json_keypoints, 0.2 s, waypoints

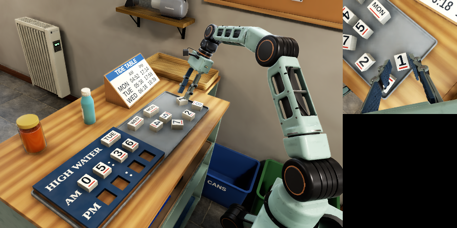R 597 -274 69, 18 34 -93, 89 -46 0, 47. Base. Camera 104 566 638, 45 -68 -58, -79 -60 9
{"arm": {"points": [575.9, -314.2, 180.5, 567.3, -258.4, 69.5, 626.9, -289.6, 69.5]}, "base": [0.0, 0.0, 0.000]}

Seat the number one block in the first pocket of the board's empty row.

{"arm": {"points": [578.7, -315.1, 171.5, 570.3, -259.4, 60.4, 629.9, -290.6, 60.6]}, "base": [0.0, -0.2, 0.000]}
